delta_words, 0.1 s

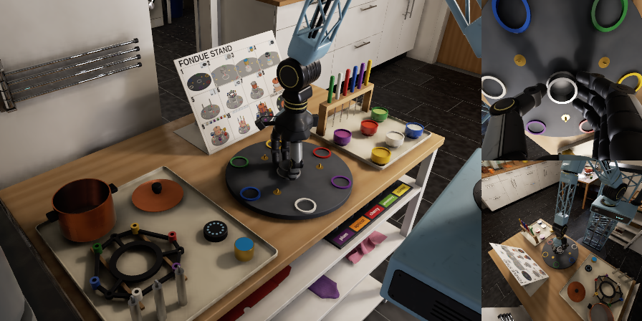R 139 675 955, -1 100 3, -13 -3 99, 57, tips 0 -40 176, 30 34 178, 0 40 179, -30 34 178. Camera 727, 0 57 82, 100 0 0

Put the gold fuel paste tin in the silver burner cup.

R left 5 up 20 near 10 cw 2 open 14t500492500i500510500m500507499r500510500
